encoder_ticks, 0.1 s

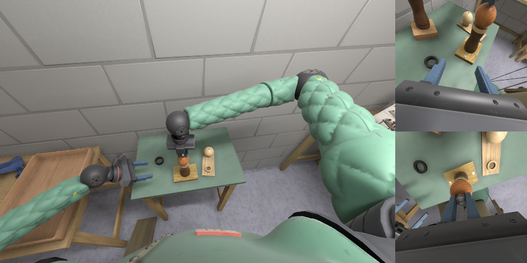R joints 79 31 -100 130 72 -84 -71, 495 4 212, 0 0 -100, -14 -99 0, 21. L joints -2 64 -34 134 -109 35 -31, 479 178 142, 28 -77 -57, -94 -34 0, 65. Torso joints 884. Head -9 49. Camera 138 -8 789, 64 -10 -76, -15 -99 0
2951,2405,905,3529,2867,1097,1238,21,2029,2771,1665,3571,813,2442,1697,65,884,1948,2610

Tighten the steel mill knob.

2922,2408,934,3529,2857,1069,1548,0,2029,2771,1664,3570,813,2442,1696,65,884,1948,2610
